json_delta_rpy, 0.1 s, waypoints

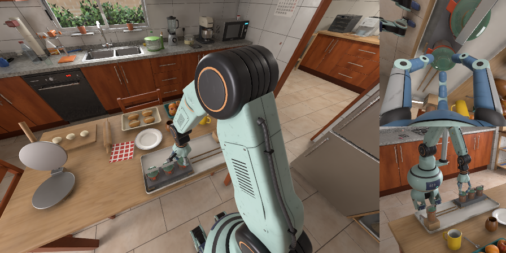R 391 62 120, 1 0 -100, 100 -2 1, 42, tips 0 -29 146, 25 14 146, -25 15 147. Base. Camera 46 177 763, 63 -29 -72, -42 -91 0

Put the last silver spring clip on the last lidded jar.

{"arm": {"position": {"x": 4.7, "y": -105.0, "z": 23.7}, "rotation": {"roll": -0.4, "pitch": -0.4, "yaw": 11.0}, "grip": 0.30, "thumb": {"thumb_x": 0.0, "thumb_y": -0.1, "thumb_z": 0.0}, "index": {"index_x": 0.2, "index_y": 0.0, "index_z": -0.1}, "middle": {"middle_x": -0.1, "middle_y": 0.2, "middle_z": 0.0}}, "base": {"forward": -0.1, "left": 0.2, "turn_left": 0.0}}
